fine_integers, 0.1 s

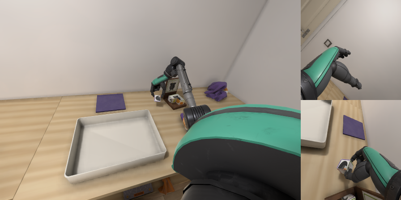R 463 -577 885, -17 0 -99, 83 55 -14, 22, tips 15 21 124, 15 71 125, 7 45 63, -10 42 57, -22 41 52. L 555 212 1337, 27 -96 3, -94 -28 -19, 96, tips 15 12 123, 21 -106 124, 4 -106 125, -13 -107 122, -28 -104 102. Base. Head -48 31. Camera 127 -67 1287, 49 -64 -59, -74 -66 11
46275,-57668,88496,-14243,-26329,1254,2191,1490,2074,12424,1476,7063,12506,654,4466,6327,-992,4154,5673,-2166,4121,5151,55526,21248,133682,13145,-12010,15628,9600,1508,1196,12310,2110,-10563,12424,398,-10617,12530,-1256,-10692,12153,-2810,-10439,10221,0,0,0,-8435,5346

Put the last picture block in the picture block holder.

40903,-61705,89088,-11071,-30280,3975,688,1591,3349,12202,1661,5818,12223,655,4418,6361,-1008,4195,5635,-2118,4095,5155,55460,21241,133722,13147,-12011,15635,9600,1506,1196,12310,2112,-10562,12425,398,-10616,12531,-1257,-10692,12153,-2811,-10438,10222,-5,31,5,-8433,5343
